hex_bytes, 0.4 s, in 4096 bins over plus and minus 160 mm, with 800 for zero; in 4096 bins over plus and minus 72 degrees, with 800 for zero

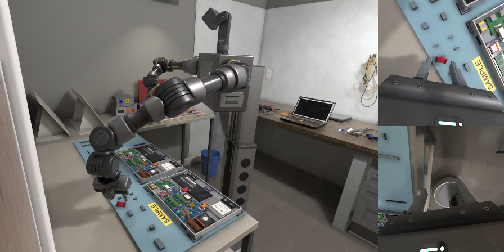R -229 472 1466, 0 100 0, 51 0 86, 70. L -233 511 672, 3 89 46, 100 0 -7, 44. Base. Camera 570, 2 32 95, 100 -5 0

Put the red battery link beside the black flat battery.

8008008008008008005DE7B181184980080080098B800800800
